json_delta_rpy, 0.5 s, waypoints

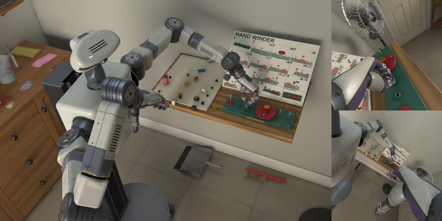R 299 -118 458, -1 0 -100, 18 98 0, 96, tips 15 -12 123, 21 106 124, 4 106 125, -13 107 122, -28 104 102. L 536 463 62, 3 -11 -99, -99 11 -4, 5, tips 16 -36 124, 24 -55 125, 6 -56 125, -10 -43 56, -22 -42 51. Base. Camera 680 -744 1186, -32 64 -70, 93 36 -9

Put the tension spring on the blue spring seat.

{"right": {"position": {"x": -0.1, "y": 0.0, "z": 0.0}}, "left": {"position": {"x": 0.0, "y": 0.0, "z": -0.5}, "rotation": {"roll": 0.0, "pitch": -0.1, "yaw": 0.0}, "grip": 0.17, "thumb": {"thumb_x": -0.1, "thumb_y": 7.0, "thumb_z": 0.2}, "index": {"index_x": -0.1, "index_y": -8.1, "index_z": 0.1}, "middle": {"middle_x": 0.0, "middle_y": -7.4, "middle_z": 0.1}, "ring": {"ring_x": -0.2, "ring_y": 0.6, "ring_z": 0.2}, "little": {"little_x": 0.4, "little_y": 0.0, "little_z": 0.0}}, "base": {"forward": 0.0, "left": -0.1, "turn_left": 0.0}}
